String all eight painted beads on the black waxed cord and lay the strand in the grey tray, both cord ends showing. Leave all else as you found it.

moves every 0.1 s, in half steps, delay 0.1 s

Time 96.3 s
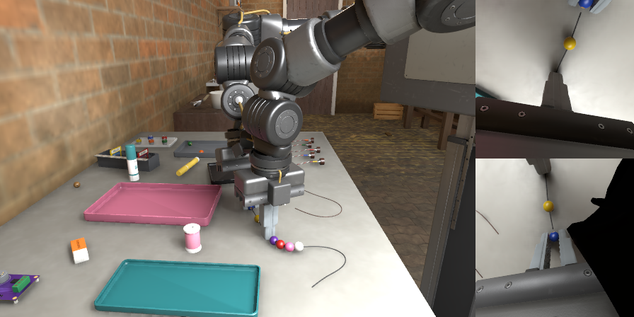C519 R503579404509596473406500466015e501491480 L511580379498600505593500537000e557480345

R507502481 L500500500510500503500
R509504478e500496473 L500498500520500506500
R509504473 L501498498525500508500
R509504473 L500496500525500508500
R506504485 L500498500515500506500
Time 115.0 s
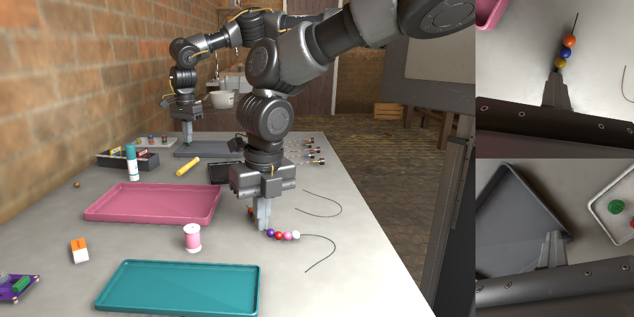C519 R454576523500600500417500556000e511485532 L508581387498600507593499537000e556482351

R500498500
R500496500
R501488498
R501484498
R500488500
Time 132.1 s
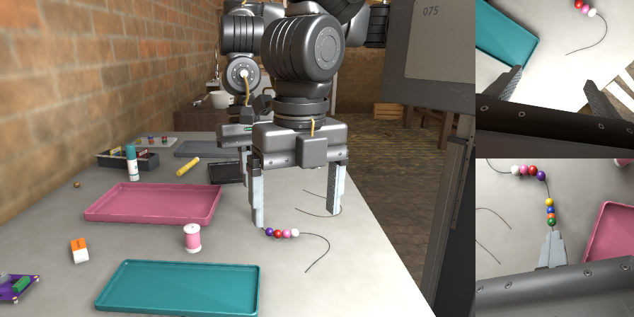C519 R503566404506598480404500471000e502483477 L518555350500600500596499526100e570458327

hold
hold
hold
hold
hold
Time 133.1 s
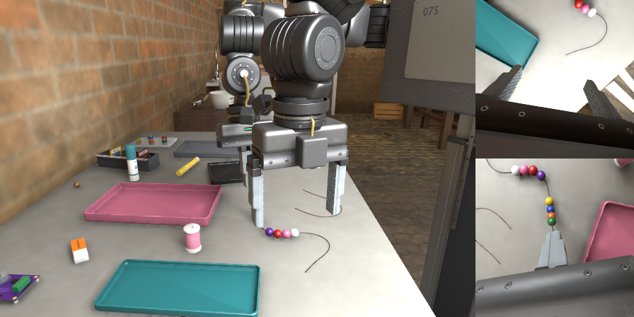C519 R503566404506598480404500471000e502483477 L518555350500600500596499526100e570458327

hold
hold
hold
hold
hold
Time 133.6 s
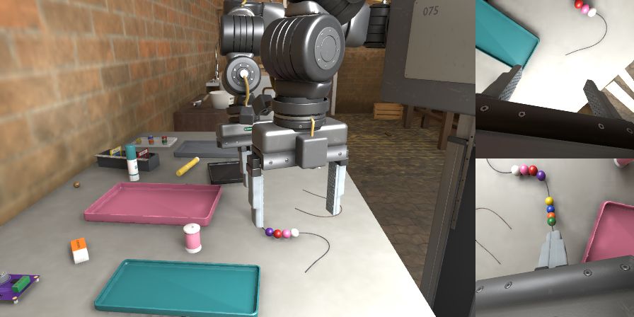C519 R503566404506598480404500471000e502483477 L518555350500600500596499526100e570458327

hold
hold
hold
hold
hold
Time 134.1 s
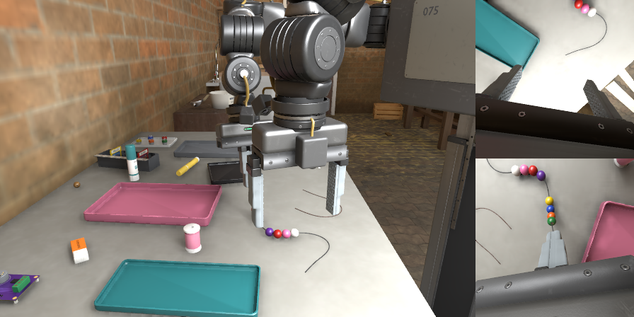C519 R503566404506598480404500471000e502483477 L518555350500600500596499526100e570458327

hold
hold
hold
hold
hold
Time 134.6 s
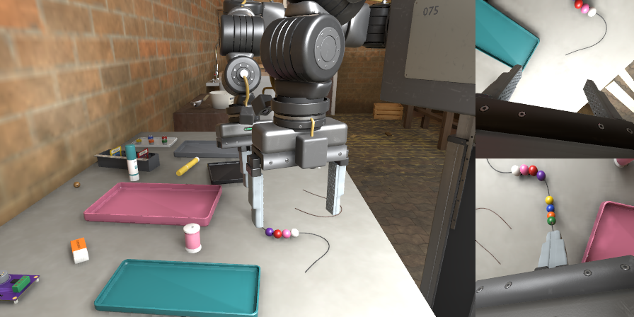C519 R503566404506598480404500471000e502483477 L518555350500600500596499526100e570458327

hold
hold
hold
hold
hold
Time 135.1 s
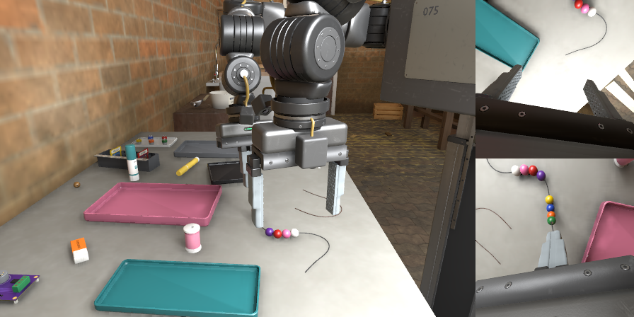C519 R503566404506598480404500471000e502483477 L518555350500600500596499526100e570458327

hold
hold
hold
hold
hold
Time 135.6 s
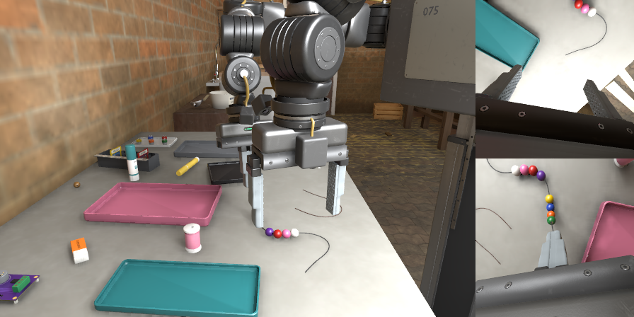C519 R503566404506598480404500471000e502483477 L518555350500600500596499526100e570458327

hold
hold
hold
hold
hold
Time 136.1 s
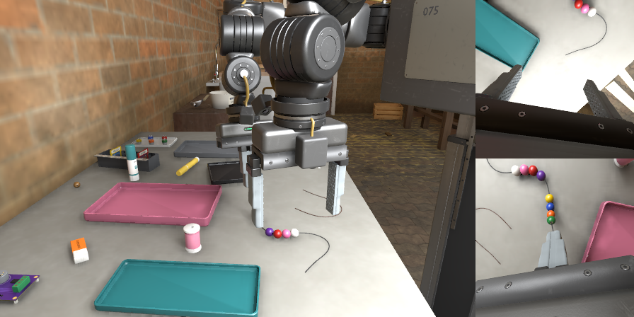C519 R503566404506598480404500471000e502483477 L518555350500600500596499526100e570458327

hold
hold
hold
hold
hold
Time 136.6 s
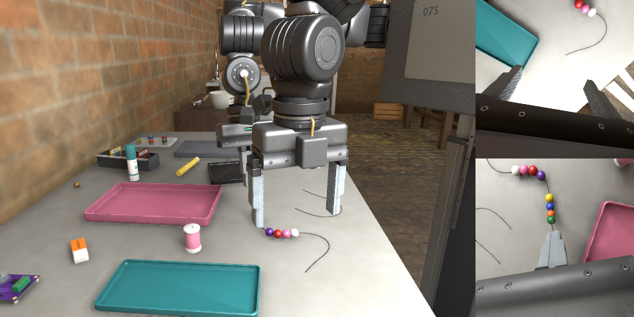C519 R503566404506598480404500471000e502483477 L518555350500600500596499526100e570458327

hold
hold
hold
hold
hold
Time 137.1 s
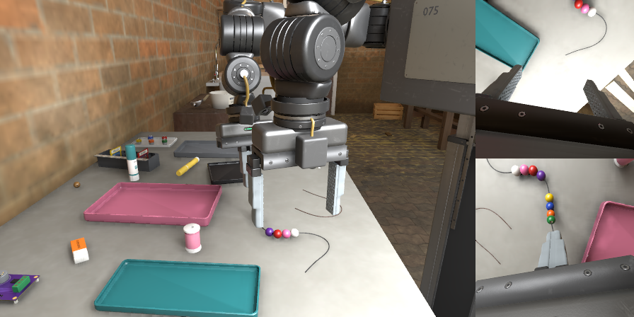C519 R503566404506598480404500471000e502483477 L518555350500600500596499526100e570458327

hold
hold
hold
hold
hold
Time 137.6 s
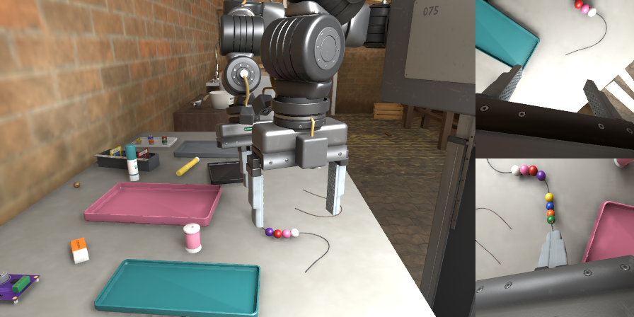C519 R503566404506598480404500471000e502483477 L518555350500600500596499526100e570458327

hold
hold
hold
hold
hold
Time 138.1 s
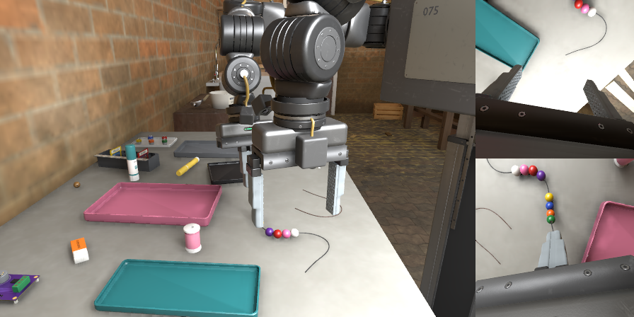C519 R503566404506598480404500471000e502483477 L518555350500600500596499526100e570458327

hold
hold
hold
hold
hold
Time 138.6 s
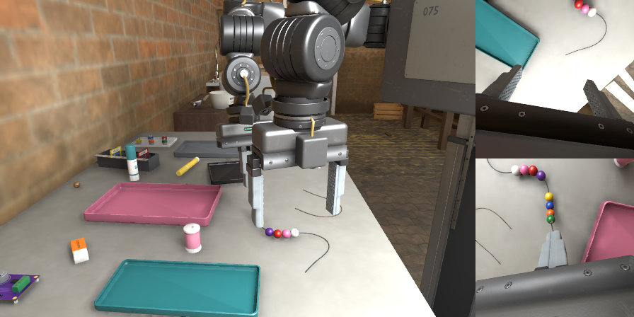C519 R503566404506598480404500471000e502483477 L518555350500600500596499526100e570458327

hold
hold
hold
hold
L506514505500528500460
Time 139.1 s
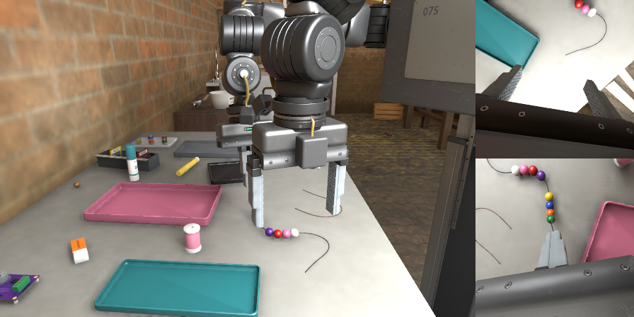C519 R503566404506598480404500471000e502483477 L518555350500600500596499526100e570458327

L512532511500556500460
L520548517500566500460e494528495
L522560523502566501460
L524568524502566501460e491546491
L523568521500566500460e488548498
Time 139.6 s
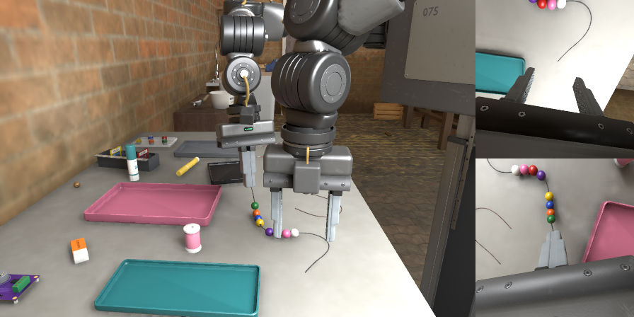C519 R503566404506598480404500471000e502483477 L522566354501600501597500476056e568463326

L515564515500560500467e487544502
L508556506499550502500e491544500
Re501492498 L504540502499530502500e495536497
L501524498500510500500e496524498
L498510499
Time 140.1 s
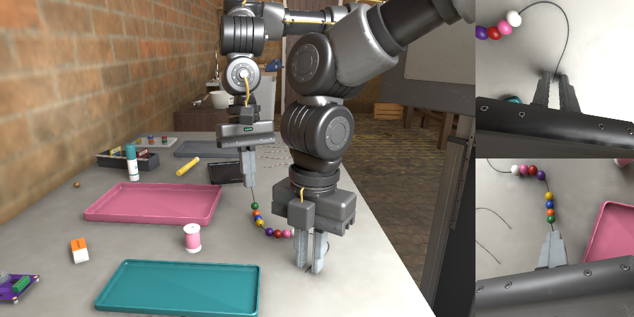C519 R503567404506598480404500471000e502483477 L525580357500600500579500438015e566475326

L500506500500500500485
hold
hold
hold
L502502501
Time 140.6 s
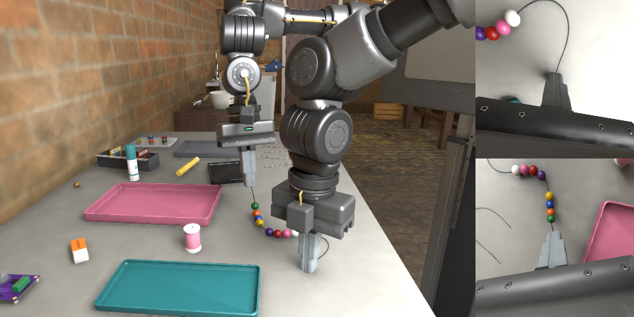C519 R503566404506598480404500471000e502482477 L525581357500600500578500437000e565476326

L502498501
L504490502
L506474505
L507464508
L507468508
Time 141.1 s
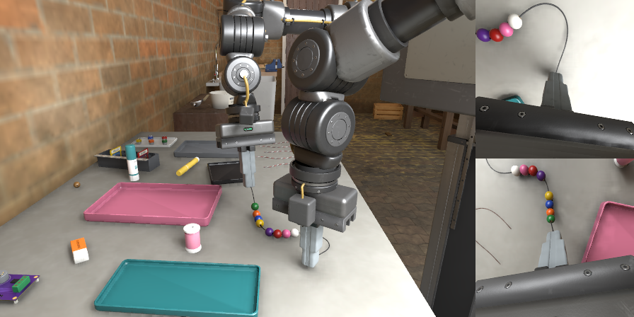C519 R503566404506598480404500471000e502482477 L526577357500600500578500438000e566474326

L503476506
L503488504
hold
hold
hold
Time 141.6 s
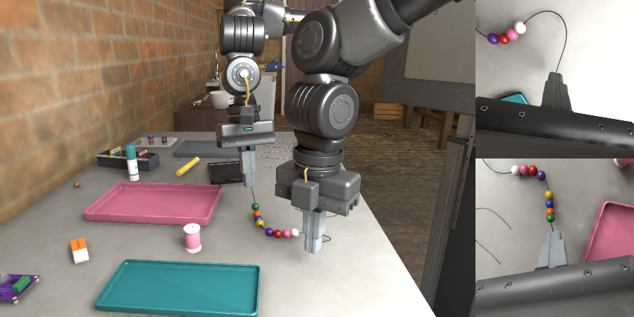C519 R503566404506598480404500471000e502482477 L526573358500600500578500438000e567471326

hold
hold
hold
hold
hold
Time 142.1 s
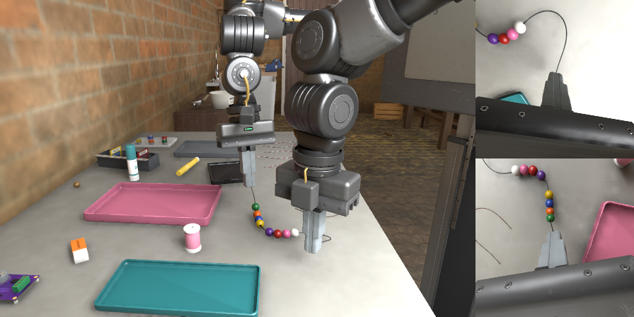C519 R503566404506598480404500471000e502482477 L526573358501600500578500438000e567471326

hold
hold
hold
hold
hold
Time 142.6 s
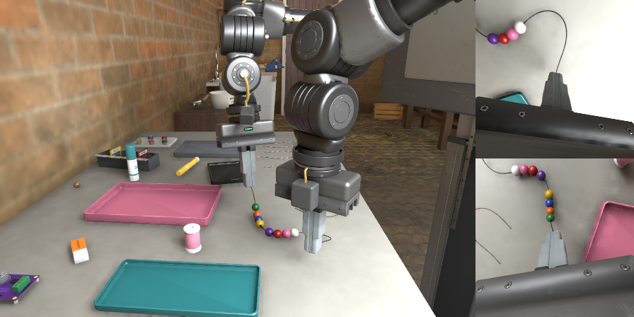C519 R503566404506598480404500471000e502482477 L526573358501600500578500438000e567471326

hold
hold
hold
hold
hold
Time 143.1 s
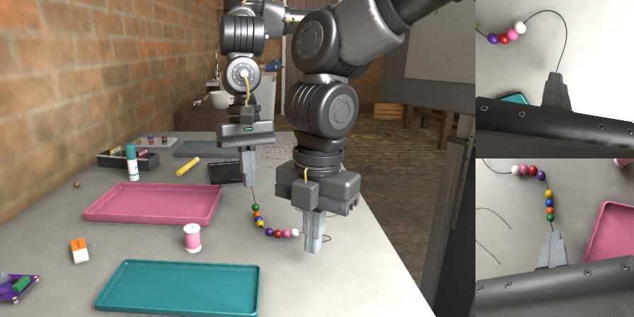C519 R503566404506598480404500471000e502482477 L526573358501600500578500438000e567471326

hold
hold
hold
hold
hold
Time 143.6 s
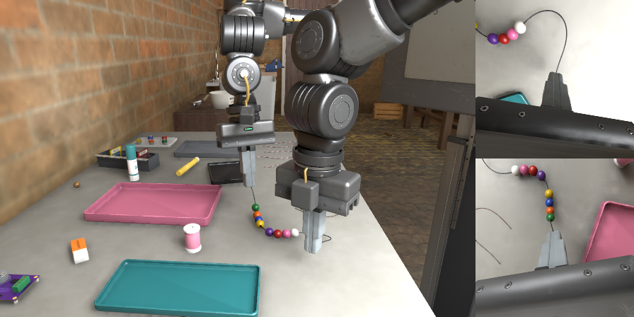C519 R503566404506598480404500471000e502482477 L526573358501600500578500438000e567471326

R500484500501490503500 L497484501500476500500
R498466499500482504500 L495464504502452501500
R496440495499478506500 L492438507503442504500
R497420494501478507500 L491418509503444504500e515454497
R495408493501478507500 L488406510504444502500
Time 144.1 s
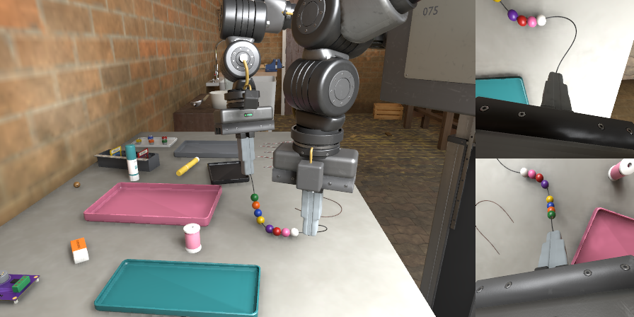C519 R502557404505598480409496459000e502477477 L525564359499600501594502467000e568468324

R492406494501478507500 L487402511504442502500
R480408490503478508500e525412486 L485402512505442503500
R466418487503478508500e529416479 L481406515505444503500
R444436482503478508500 L470414523508444502500
R426462482503480508500 L456432536508444502500e493458548
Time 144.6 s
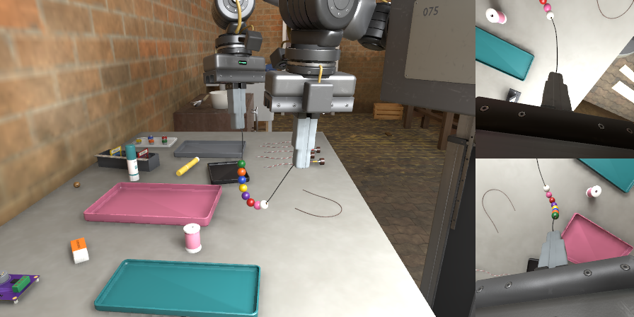C519 R497534401502598482420491441000e508457474 L521538363494600504598505519000e573454325

R410482482503478508500 L436458550506442501500e476474571
R406494485503478508500 L423482557506442501500e463502580
R415502490501478507500 L424496551507444499500
R428502496501478507500 L433500533507446499500
R448502500501482507500 L452500518507454499500e479514550
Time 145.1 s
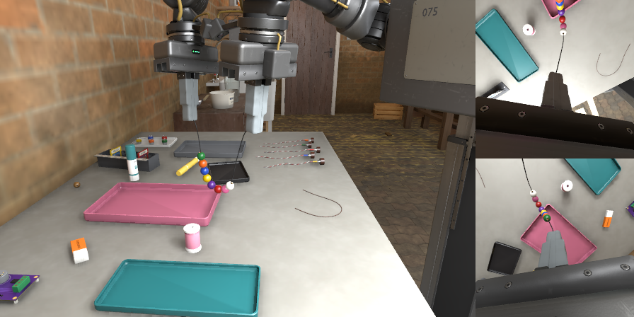C519 R475530397499599484434487426000e513454460 L503530375491599507575502566000e566451342

R468500501502486505500 L469500507504464500500e490502533
R487500502501492503500 L485500503502480501500
hold
R500500500499500502500 L500500500
hold
